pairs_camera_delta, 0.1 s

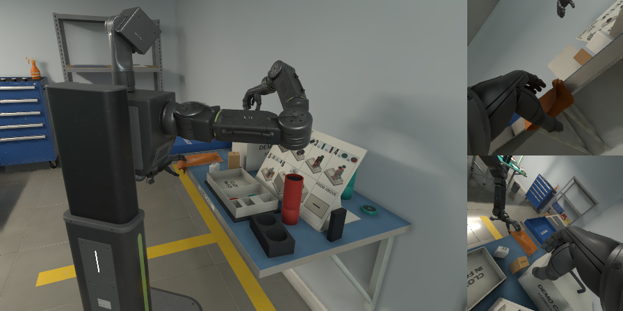R 68 -181 1137, -17 86 48, -66 -46 59, 40, tips 12 13 104, 18 66 105, 3 66 106, -10 66 103, -24 68 92. L -262 58 1426, 81 30 50, -43 89 16, 75, tips 13 5 104, 18 -83 105, 3 -83 105, -11 -84 102, -23 -82 89. Base. Camera 1357, 3 -93 -36

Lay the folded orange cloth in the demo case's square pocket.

R: position x=+0 y=+0 z=+0 grip=+1 thumb thumb_x=+0 thumb_y=+0 thumb_z=+0 index index_x=+0 index_y=+0 index_z=+0 middle middle_x=+0 middle_y=+1 middle_z=+0 little little_x=+0 little_y=+0 little_z=+0 | L: position x=+27 y=-4 z=+11 rotation rx=+0.0 ry=-0.2 rz=+0.0 grip=-1 thumb thumb_x=+0 thumb_y=+0 thumb_z=+0 index index_x=+0 index_y=+0 index_z=+0 middle middle_x=+0 middle_y=+1 middle_z=+0 ring ring_x=+0 ring_y=+0 ring_z=+0 little little_x=+0 little_y=-1 little_z=-1
